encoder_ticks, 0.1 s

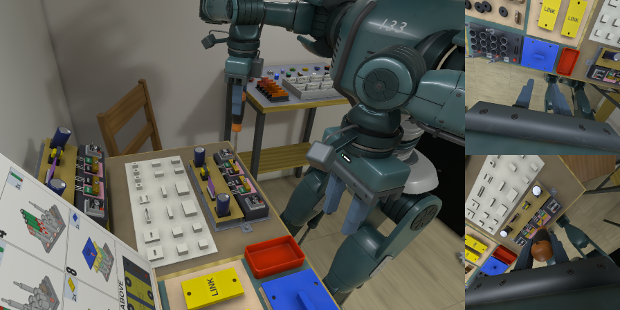R joints 90 36 -80 123 -84 98 -57, 344 -97 221, -1 0 -100, -57 -82 0, 32. L joints 96 73 -86 132 -83 96 -121, 329 275 216, 0 0 -100, 0 -100 0, 34. Torso joints 426. Base. Camera 609 520 534, -32 -76 -56, -94 35 6
3074,2452,1133,3444,1092,3163,1396,32,3136,2881,1064,3547,1105,3136,674,34,426,0,0,2048

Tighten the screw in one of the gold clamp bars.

3064,2459,1120,3452,1074,3143,1707,20,3124,2882,1056,3550,1090,3124,674,34,434,0,0,2048
